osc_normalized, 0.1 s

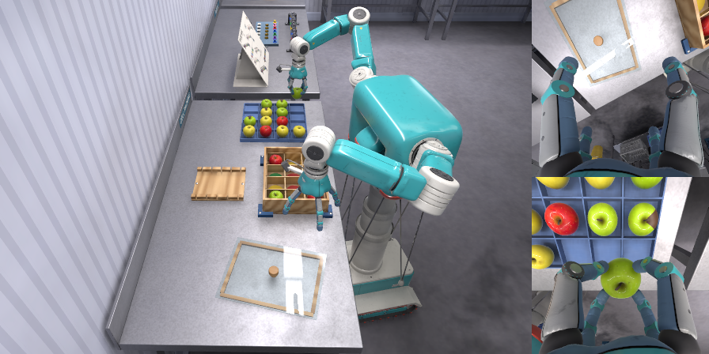R 265 -503 139, 0 0 -100, -84 -54 0, 47, tips 0 -29 123, 30 0 123, 0 32 123, -30 0 123. L 466 386 296, 0 0 -100, 0 -100 0, 126, tips 0 73 123, 73 0 123, 0 -73 123, -73 0 123. Base. Camera 730 1081 1067, -14 -73 -67, -98 20 0

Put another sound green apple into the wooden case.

[0.055, 0.146, 0.004, 0.000, 0.000, 0.000, 0.48, 0.000, 0.000, 0.000, 0.000, 0.000, 0.000, 0.000, 0.000, 0.000, 0.000, 0.000, 0.000, 0.000, 0.000, 0.000, 0.000, 0.000, 0.000, -1.00, 0.000, 0.000, 0.000, 0.000, 0.000, 0.000, 0.000, 0.000, 0.000, 0.000, 0.000, 0.000, 0.000, 0.000, 0.000]
